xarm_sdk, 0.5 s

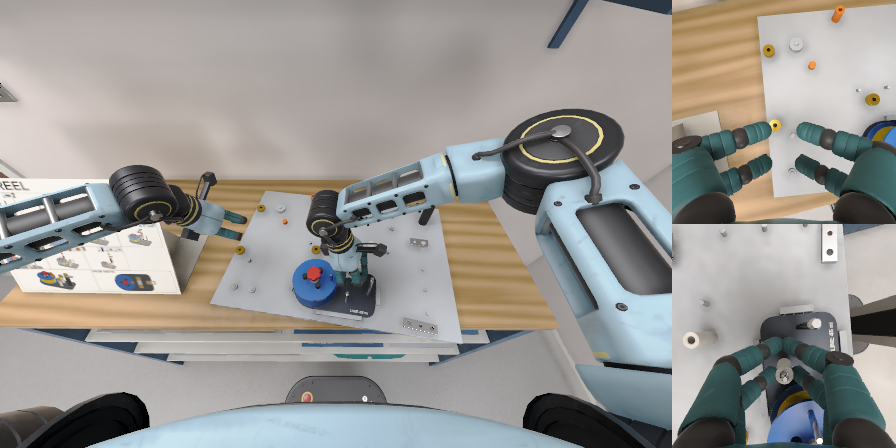R 377 -50 67, -8 -31 -95, -97 25 0, 0, tips 19 -8 129, 19 5 128, -19 15 130, -19 -15 130. L 464 266 145, 41 -11 -90, -25 -97 0, 21, tips 19 18 109, 19 -18 109, -19 -19 109, -19 19 109. Base. Head 0 52. Camera 129 2 582, 62 0 -78, 0 -100 0
right.set_servo_cartesian([376.6, -49.8, 66.7, -180.0, -18.6, -104.3])
right.set_gripper_position(0)
right.move_thumb(18.7, -7.9, 129.1)
right.move_index(18.6, 4.7, 128.0)
right.move_middle(-18.6, 15.3, 130.4)
right.move_ring(-18.6, -14.7, 130.3)
left.set_servo_cartesian([463.6, 265.6, 144.8, 180.0, -25.4, -14.7])
left.set_gripper_position(156)
left.move_thumb(18.5, 18.2, 108.9)
left.move_index(18.6, -18.5, 109.2)
left.move_middle(-18.6, -19.0, 108.9)
left.move_ring(-18.6, 18.6, 109.0)
base.move(0.0, 0.0, 0.0)
head.move(0.1, 51.5)

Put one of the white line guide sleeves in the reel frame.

right.set_servo_cartesian([376.7, -49.8, 61.8, -179.9, -18.6, -104.3])
right.move_thumb(18.7, -6.2, 127.7)
right.move_index(18.6, 0.3, 126.5)
right.move_middle(-18.6, 4.0, 126.6)
right.move_ring(-18.6, -4.3, 126.4)
left.set_servo_cartesian([463.8, 265.5, 144.7, 180.0, -25.4, -14.7])
left.set_gripper_position(157)
left.move_index(18.6, -18.6, 108.6)
left.move_middle(-18.6, -19.0, 108.8)
left.move_ring(-18.6, 18.5, 109.1)
